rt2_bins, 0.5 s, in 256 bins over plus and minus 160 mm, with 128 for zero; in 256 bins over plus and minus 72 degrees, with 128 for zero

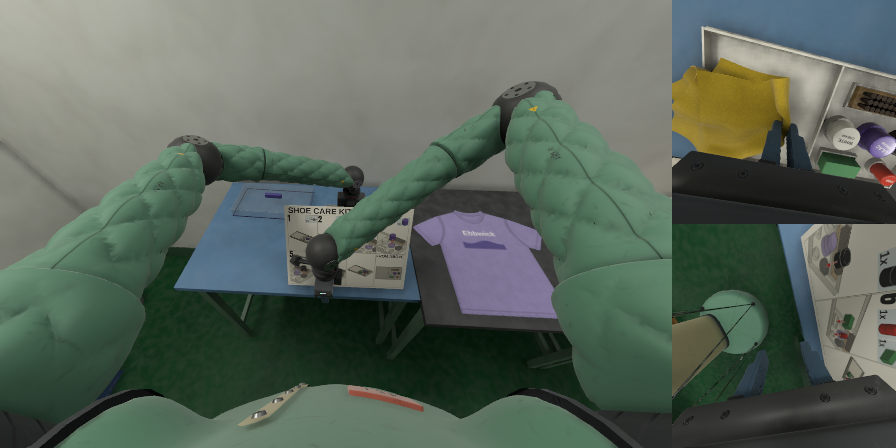R 444 28 123, 0 0 -100, 100 -9 0, 45. L 830 -63 49, 0 0 -100, -6 -100 0, 9. Base. Head 0 48. Camera 146 -1 773, 66 0 -75, 0 -100 0

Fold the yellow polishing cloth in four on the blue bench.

0 128 128 128 128 128 128 150 127 111 115 128 128 128 244 128 128 128 128 128
